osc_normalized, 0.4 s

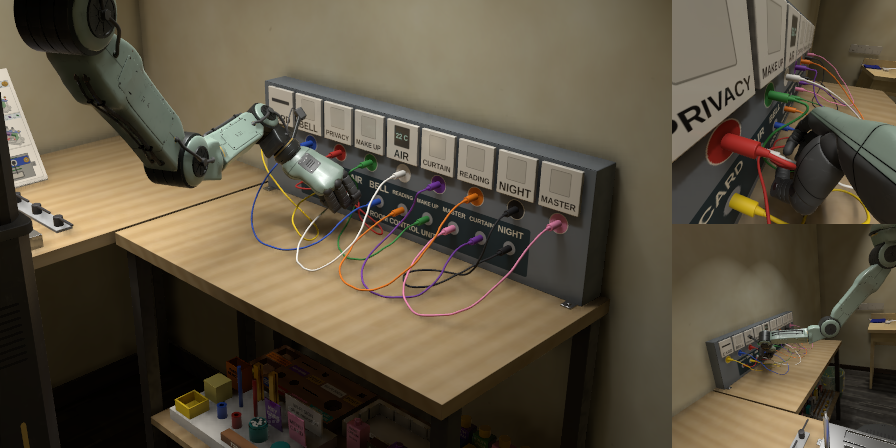R 759 172 854, 51 3 -86, 6 -100 0, 7, tips 23 38 128, 24 75 130, 8 53 90, -13 48 80. Camera -502 -1263 1620, 60 70 -39, 76 -66 0

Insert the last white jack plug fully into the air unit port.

[-0.002, -0.005, 0.000, 0.000, 0.000, 0.000, 0.98, 0.000, 0.033, 0.000, -0.002, -0.027, 0.000, 0.000, 0.000, 0.000, 0.000, 0.000, 0.000]
